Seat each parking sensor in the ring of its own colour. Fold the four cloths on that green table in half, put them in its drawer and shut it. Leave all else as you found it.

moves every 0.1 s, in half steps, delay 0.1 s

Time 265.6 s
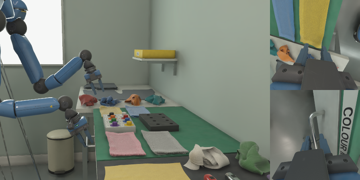C509 R445619565546588509587453516028e340565541 L447569650535594503407535491040e361559648

hold
hold
hold
hold
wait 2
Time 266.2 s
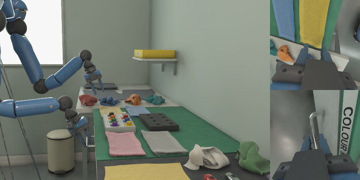C509 R445619565546588509587453516021e340565541 L447569650535594503407535491040e361559648

hold
hold
hold
R490500497
R480500497498500501500
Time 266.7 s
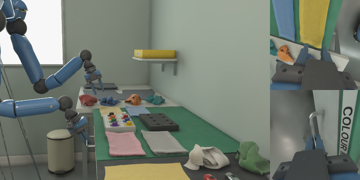C509 R445619565546588509587453516010e340565541 L447569650535594503407535491040e361559648

R474500495500498503500
R471500494498498504500
R465500494498498507500
R457500492497498510500
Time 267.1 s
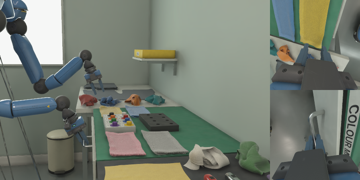C509 R440619565545589509588454516010e337565540 L448569650535594503407535491040e361559648

R454500492497500510500
R454500492496500511500
R456500491496498511500
R456500491497498510500
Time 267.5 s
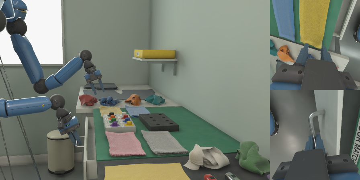C509 R431619563539592508591461516010e331564538 L448569650535594503407535491040e361559648

R456500491497498510500
R454500492496500511500
R456500491496500511500
R456500491497498510500
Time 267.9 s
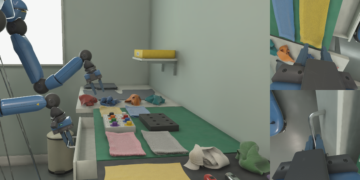C509 R422619562532595506593468516010e326562536 L448569650535594503407535491040e361559648

R456500491497498510500
R454500492496498511500
R456500491496498511500
R456500491497498510500
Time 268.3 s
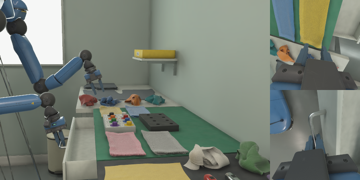C509 R412619560525597505595474517010e321561535 L448569650535594503407535491040e361559648

R456502491497498510500
R456502491496498511500
R472500493
hold
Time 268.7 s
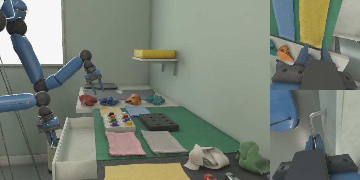C509 R403619559518598504597481517010e316559533 L448569650535594503407535491040e361559648

hold
hold
R485502496498498504500
R470502493496498508500
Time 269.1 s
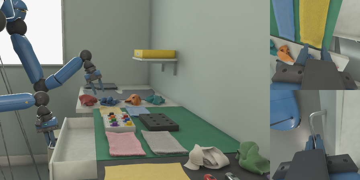C509 R401619558517598504597483517010e315559532 L448569650535594503407535491040e361559648

R460502490497498510500
R460502490497498510500
R460502490496498511500
R461502491496498511500
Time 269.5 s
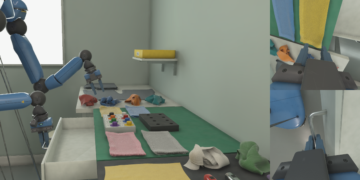C509 R393619557510599503598489517010e311557531 L447569650535594503407535491040e361559648

R461502491497498510500
R461502491497498510500
R460502490496498511500
R463502490497498510500
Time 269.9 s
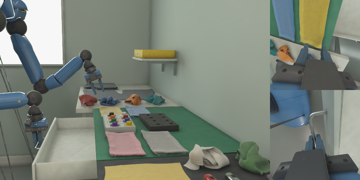C509 R385619556503600501598497517010e308555529 L448569650535594503407535491040e361559648

R477502492
hold
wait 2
R500502497498498501516
hold
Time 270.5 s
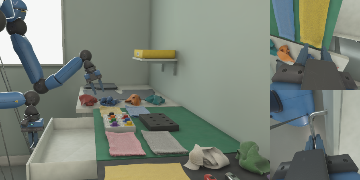C509 R381619555500600501598500517010e306554528 L447569650535594503407535491040e361559648

hold
hold
hold
hold
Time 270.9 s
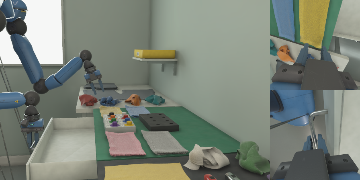C509 R381620554500600501598500518026e306554528 L447569650535594503407535491040e361559648

R501484502
R500460500
R500444500
R500440500
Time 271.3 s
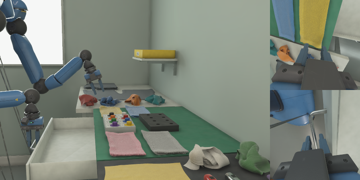C509 R381616554500600500598500518026e306554528 L448569650535594503407535491040e361559648

R500440500
R500440500
R512442506499500496505
R531446514502500486500
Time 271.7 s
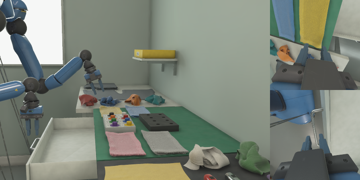C509 R381602554500600501598500518026e306554528 L447569650535594503407535491040e361559648

R544450519503500480510
R550450520503500478500
R552452523504500479500
R560458533504500485500
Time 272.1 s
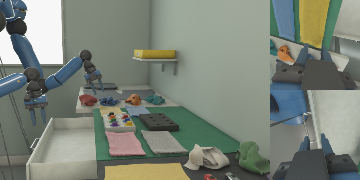C509 R389591558513599502597486518036e311556527 L447569650535594503407535491040e361559648

R564462539503500488500
R567464543503500488500
R564464542502500489500
R563462541500500487500
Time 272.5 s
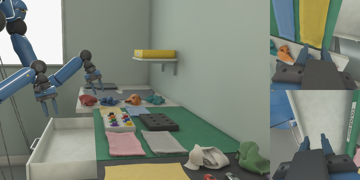C509 R403582566524597505595475517036e326562532 L447569650535594503407535491040e361559648

R564462539502500486500
R564462542503500488500
R550470533503500490500
R524486515
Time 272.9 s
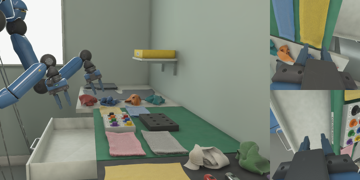C509 R417574575533594506593466517036e342565539 L447569650535594503407535491040e361559648

hold
hold
hold
hold
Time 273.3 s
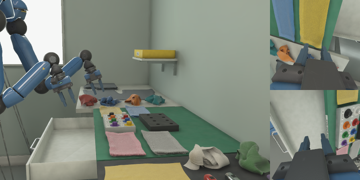C509 R420572577535593507592465517036e345565541 L447569650535594503407535491040e361559648

R526508525498500504500 L498510504499498506500
R553514551499500508500 L496518508499496508497
R564516562498500511500 L498522511498496511500
R561516562498500511500 L498522511498496511500
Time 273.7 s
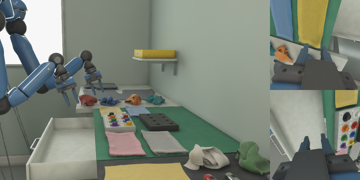C509 R426573583532595506593467517036e352565545 L447571651532595503406532490040e361559649

R560514560498500511500 L496520508500494510500
R559512559498500511500 L495520506499494508500
R559512559499500508500 L495520506497496510500
R560514560499500508500 L494520509498496511497
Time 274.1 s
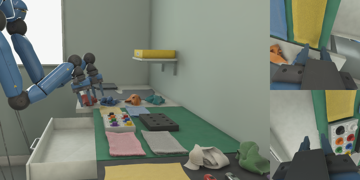C509 R439577596523597504596476517036e369562556 L446576653524597504404524486037e363558649

R561516562500500510500 L497522510498496511500
R557514557500500510500 L497520510500496510500
R535508534 L498510504
L498502501
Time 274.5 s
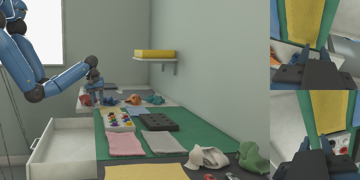C509 R452581609516599503597484518036e382555566 L446581655516599503403516483034e364558650

hold
hold
hold
hold
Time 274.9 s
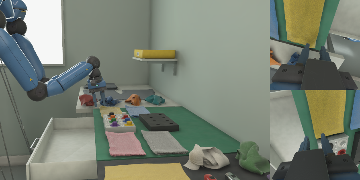C509 R453581610516599503597484518036e384554567 L445581655515599503403516482034e364558650

R501500502
R501500502 L498498501
R500500500 L498498501
hold
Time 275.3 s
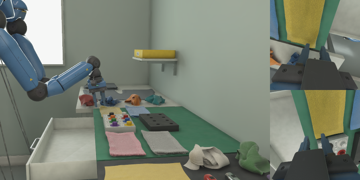C509 R454581611516599503597484518036e384554567 L445581655515599503403516482034e364558650

hold
hold
R503520500498500504500 L504518499498500504500
R507538502498500507500 L509538498498500507500
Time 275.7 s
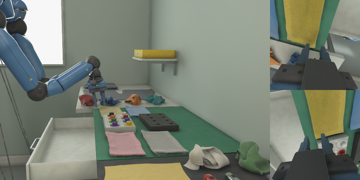C509 R454581611515599503597484518036e384554567 L445581655515599503403515482034e364558650

R510544503500500507500 L512546499498500507500
R510542500499500506500 L510544500499500506500
R506532501 L504532499
R500520500 L502520499
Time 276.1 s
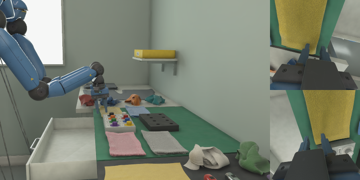C509 R456591611510599502598490518036e385553567 L448591655510599502402510482034e366557650

R497516500 L499516498
R499516498 L497516500
R500516500 L498516501
R500514500 L501514502
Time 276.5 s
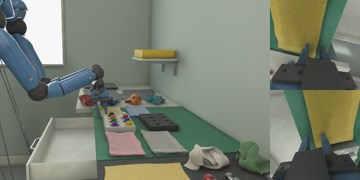C509 R456595611510599502598489518036e384554567 L447595655510599502402510482034e365557650

R500510500 L500508500
hold
hold
R500504500501500502495 L500504500500500503497
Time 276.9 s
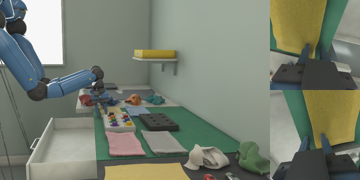C509 R456596611511599502598489518036e384554567 L448596655511599502402511482034e364558650

hold
L500502500500500500500
hold
R498504501498500501496 L500504500500500500495
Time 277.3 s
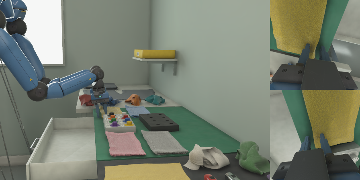C509 R456596611511599502598489518032e384554567 L448596655511599502402511482031e364558650

L500504500
R500504500500498503496 L500502500500500503496
L503502500
R500504500500500503496 L503504500500500503496
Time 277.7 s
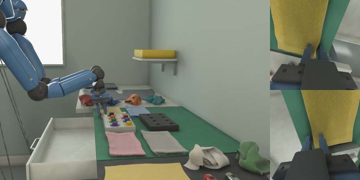C509 R456596611511599502598489518025e385554567 L448596655511599502402511482024e365558650

R503504500
R501504502500500500495 L500502500500500500496
R503502500500500500500 L503502500
R500504500500500503494 L501504502498500501494
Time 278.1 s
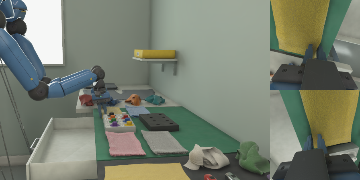C509 R457596611511599502598489518017e385553567 L449596655511599502402511482017e365557650

R503504500 L503502500
R503504500501500502493 L503504500501500502494
R503504500500500500494 L504504502501500502494
R503504500 L504504502
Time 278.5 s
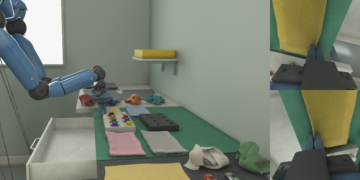C509 R458596611511599502598489518009e386553567 L449596655510599502402510482007e366557650

R506504501 L507504502
R508504501500500503495 L510504503
hold
hold
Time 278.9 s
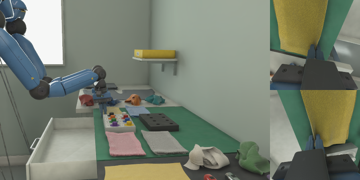C509 R458595612510599502598490518009e387552568 L450595655510600502402510482006e367556650

hold
hold
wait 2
R500492500500498497500 L501494502500500497500
R497480500501498494500 L498480501501500494500
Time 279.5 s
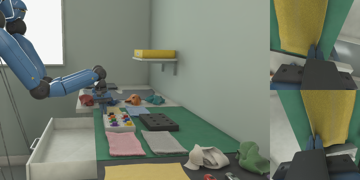C509 R458595611510599502598490518007e387552568 L450595655510599502402510482006e367556650

R496474498502500493500 L494474499501500492500
R494468499501500492500 L493468498501500492490
R489460498500500490500 L488462497503500490500
R483456498502500489500 L483456498502500489500
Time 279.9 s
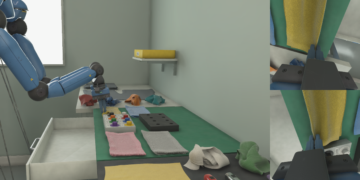C509 R458589611516599503597484518007e385554567 L449589655516599503403516482006e365557650

R483456498503500488500 L483456498502500486500
R485456496502500486500 L486456498502500486500
R484460495502500486500 L485460496503500488500
R482464496502500489500 L482464496502500489500
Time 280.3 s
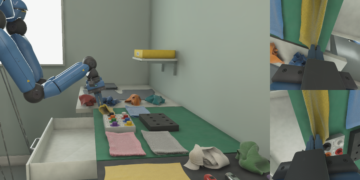C509 R454579611526596505595474518007e380556566 L446579655526597505405526482005e360559650

R480466497502500489500 L480466497502500489500
R483466498502500489500 L480466497503500488500
R482466496502500489500 L482466496503500488500
R479466496502500489500 L481466494502500489500
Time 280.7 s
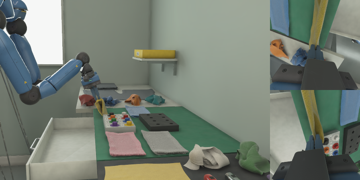C509 R450572610534594507592465517007e376558564 L441572654534594507408535483005e356561649

R472470489503500490500 L473472490501500492500
R465476484501500492500 L464476485501500492500
R461478481500500493500 L461476481501500492500
R462480479501500494500 L464478479502500493500
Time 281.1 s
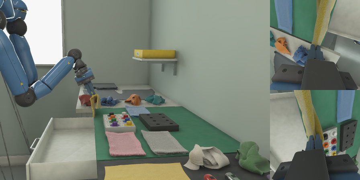C509 R443566607541591508589458517007e371560562 L435566651541591507411541483005e350562648

R477490472 L477490472
R492500466 L489502466
R497506462 L497506462
R499506461 L499506461
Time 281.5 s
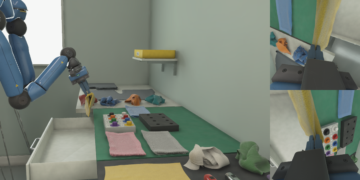C509 R439564601543590508588456516007e366562558 L431564645543590508411543484005e346563647

R497506462 L497506462
R497504462 L497506462
R500510463 L501508464
R505514464498500501500 L507514462
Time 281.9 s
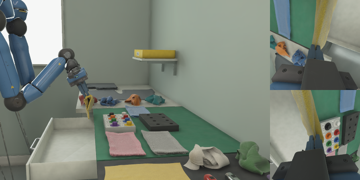C509 R438565592543590508589456516007e363563553 L430565636543590508411543484005e345563645

R510518463 L510518463498500501500
R511518464 L509516466
R509518466 L509516466
R506516468498500501500 L508516467
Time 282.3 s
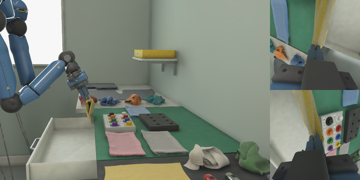C509 R441569585542590508589457517007e360564550 L432569628542591508411542483005e346563643

R502508479 L504508479500500500500
R501502492
hold
L498500501
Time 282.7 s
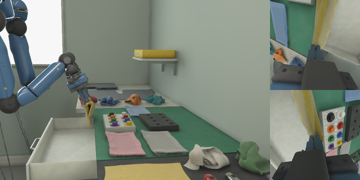C509 R441571581541591508589458517007e359564548 L433571625541591508411542483005e347563642

hold
hold
hold
R497498500 L499498498
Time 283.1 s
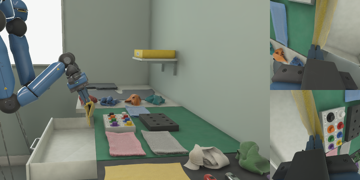C509 R441571581542591507589458517007e359564548 L433571625541591508411542483005e347563642

hold
R500498500
hold
hold
